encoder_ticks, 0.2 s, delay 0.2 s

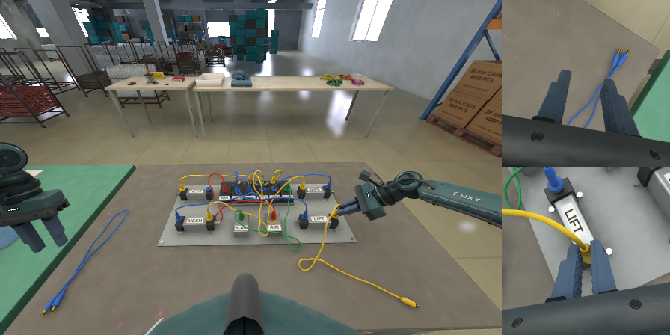R joints 69 70 -94 85 -51 52 -82, 470 -328 95, 18 62 -76, 96 -27 0, 11. L joints 82 85 -86 98 99 -104 30, 323 469 198, -34 -10 -94, -28 96 0, 34. Torso joints 427. Base. Head -2 39. Camera 114 -2 586, 78 -2 -63, -3 -100 0
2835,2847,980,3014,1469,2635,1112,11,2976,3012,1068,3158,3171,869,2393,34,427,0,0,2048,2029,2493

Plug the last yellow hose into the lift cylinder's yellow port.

2817,2831,977,2994,1472,2625,1098,0,2976,3008,1068,3155,3171,867,2394,34,427,0,0,2048,2030,2493
